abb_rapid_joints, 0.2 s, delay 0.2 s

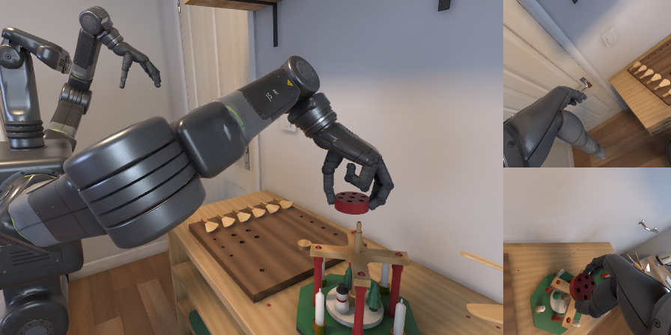R joints 139 63 -117 92 74 -92 70, 506 -459 237, 0 0 -100, 67 -74 0, 51, tips 14 12 124, 24 79 125, 6 78 125, -10 42 56, -22 42 51. L joints 152 57 -81 95 105 -115 42, 329 304 452, 0 0 -100, -100 0 0, 96, tips 15 12 123, 21 -106 124, 4 -106 125, -13 -107 122, -28 -104 102. Torso joints 249. Base. Camera 113 -785 437, 49 83 -27, 86 -52 -4
T_ROB_R: MoveAbsJ [139.4,62.8,-116.7,92.3,74.3,-92.0,70.1], vmax, fine, tool0;
T_ROB_R: g_MoveTo 50.8;
T_ROB_R: Set_thumb [14.4,12.4,124.3];
T_ROB_R: Set_index [23.6,78.5,125.4];
T_ROB_R: Set_middle [6.0,78.0,125.3];
T_ROB_R: Set_ring [-9.6,42.0,55.9];
T_ROB_R: Set_little [-21.8,41.5,51.4];
T_ROB_L: MoveAbsJ [152.4,57.1,-80.9,95.0,104.9,-115.1,42.3], vmax, fine, tool0;
T_ROB_L: g_MoveTo 96.0;
T_ROB_L: Set_thumb [15.0,12.0,123.1];
T_ROB_L: Set_index [21.1,-105.7,124.2];
T_ROB_L: Set_middle [4.0,-106.2,125.3];
T_ROB_L: Set_ring [-12.5,-106.9,121.5];
T_ROB_L: Set_little [-28.1,-104.4,102.2];
Set_torso [249.0];
Set_base [0.0,0.0,0.0];

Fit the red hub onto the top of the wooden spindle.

T_ROB_R: MoveAbsJ [140.6,66.1,-116.2,92.1,73.0,-93.0,66.7], vmax, fine, tool0;
T_ROB_R: g_MoveTo 35.9;
T_ROB_R: Set_thumb [15.2,31.2,121.5];
T_ROB_R: Set_index [22.7,69.2,124.3];
T_ROB_R: Set_middle [5.9,68.5,123.3];
T_ROB_R: Set_ring [-9.7,42.2,55.6];
T_ROB_R: Set_little [-21.1,40.7,52.1];
